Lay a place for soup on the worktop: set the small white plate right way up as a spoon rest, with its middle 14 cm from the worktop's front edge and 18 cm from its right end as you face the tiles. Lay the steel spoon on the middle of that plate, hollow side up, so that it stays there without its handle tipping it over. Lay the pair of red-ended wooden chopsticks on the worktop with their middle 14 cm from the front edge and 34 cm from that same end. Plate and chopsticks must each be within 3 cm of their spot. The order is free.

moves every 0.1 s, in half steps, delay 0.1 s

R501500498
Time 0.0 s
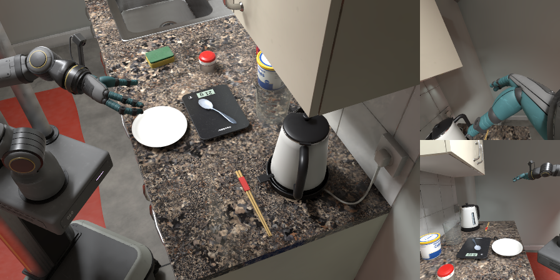C550 R452664422592535517524484404081t513490603i518589604m503590605e327675433

R509512501503498499500t500506501i500494501m500494500
R520532502504496498500t500511501i500489501m500488500
R535560504505490499500t500511501i500488501m500488500
R547582507510486499500t500512500i500489500m500488500
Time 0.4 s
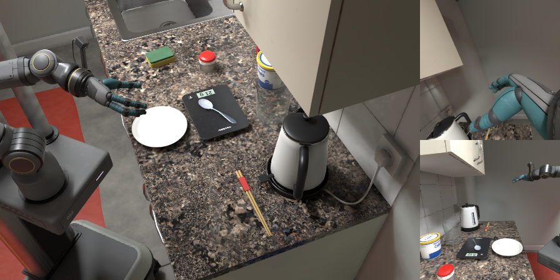C550 R454666423592534518525485404075t513495604i518583606m503584605e327674434

R554600511513482501500t500511500i500489500m500488500
R556610512517478503500t500512500i500490500m500488500
R550614514518476508500t500512500i500489500m500488500
R540610515521476515500t500511500i500488500m500488500e554476530
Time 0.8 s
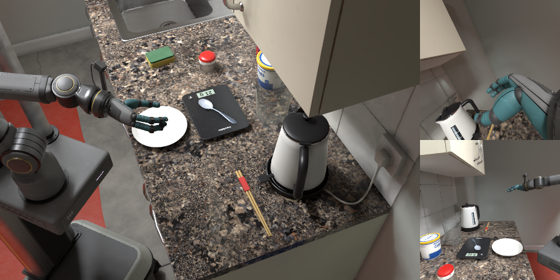C550 R464685426589533532536493407044t513511605i518567606m503567605e332671438

R531602514522476518500t500510500i500489500m500490500e556480535
R520584514519478518500t500508500m500495500e546484520
R512574512518482520500t500504500m500497500
R505564512516484521500t500500499i500498500
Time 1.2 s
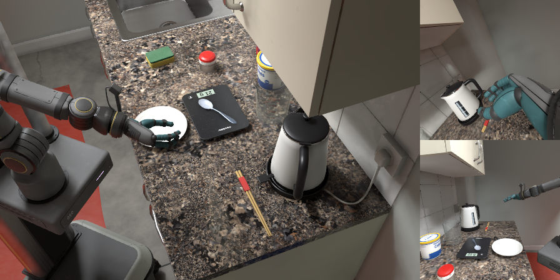C550 R468703430579537549549509413021t513522605i518555606m503556605e342667444

R502564513516484524500t500505499i500496499m500497499
R494576522520482533500t500501500i500500499m500499500
R484594530525480548500i500501500
R472602539526482562500
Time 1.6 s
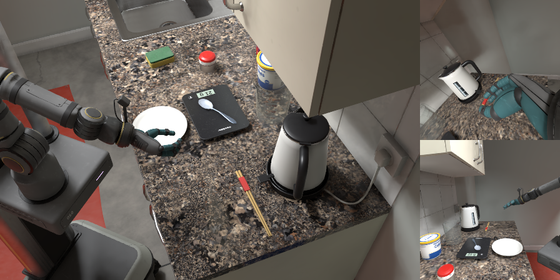C550 R468715434567543561555527421017t513524604i518553605m503554605e348666445

R463600546524484570500
R456588551516490575500
R451580555511496576500
R447568557503502576500
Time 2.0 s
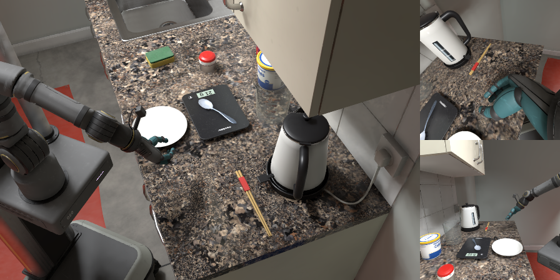C550 R460734443539557573543559431018t513524605i518555606m503555605e357664446

R446562559498504573500
R449550554493506566500
R456542546491508555500
R467530536492508542500
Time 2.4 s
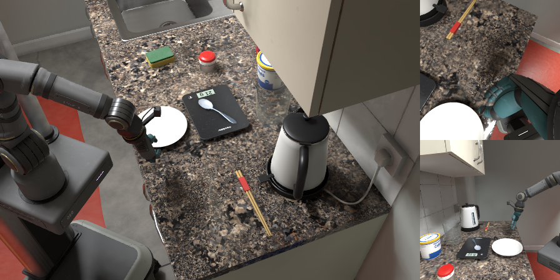C550 R449745453513570571512570429018t513524605i518555606m503555605e364664444

R475522527493506528500
R486512515497502517500
R494504506
hold
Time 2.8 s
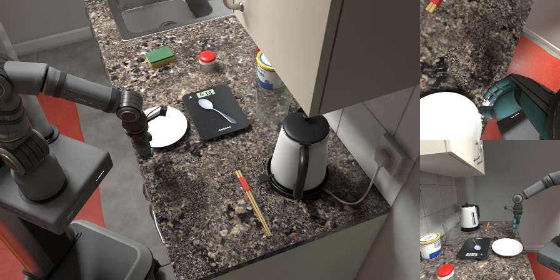C550 R444749458503574567497567426018t513524605i518555606m503555605e369664441

R501498498500500500500
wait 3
R498500499
R501508503
R506522510
R510538518
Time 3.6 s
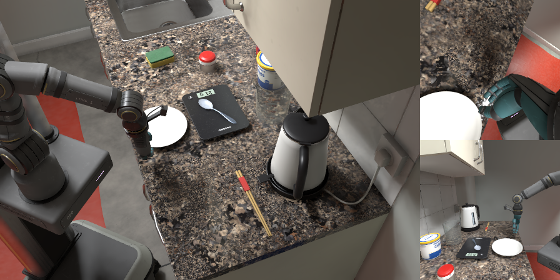C550 R444749458502574567497567426018t513524605i518555606m503555605e370664441

R513548524
R512548526
R511536525
R506524525
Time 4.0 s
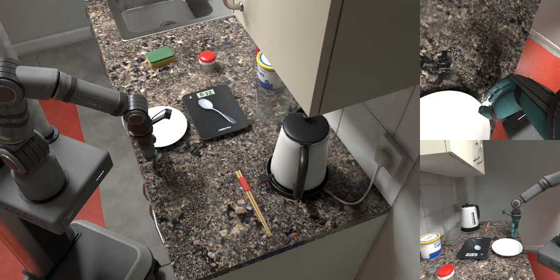C550 R446756461502574567497567426018t513524605i518555606m503555605e376665437

R505514524
R502508524
R503504523
R502504520
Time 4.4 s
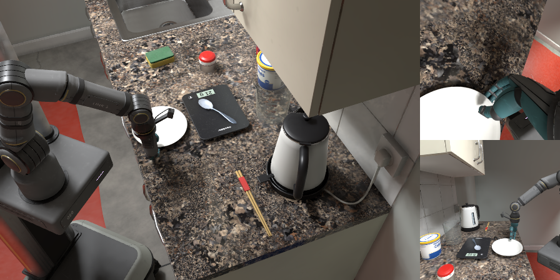C550 R447760467502574567497567426018t513524605i518555606m504553605e380666436

Rm500502500
hold
Rm500503501
Rm500504501
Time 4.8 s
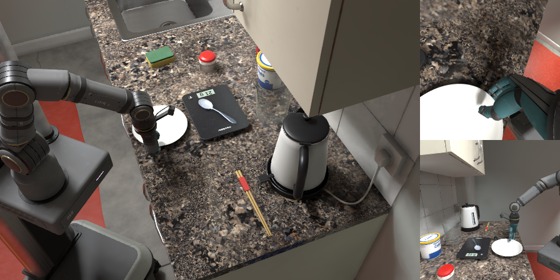C550 R448760469502575567497567425018t513524605i518555606m504553604e381666436

hold
R499504502t500505500i500494500m500502501
hold
Rt500505500i500494500
R500504500t500505500i500499500
Rt500505500i500500499
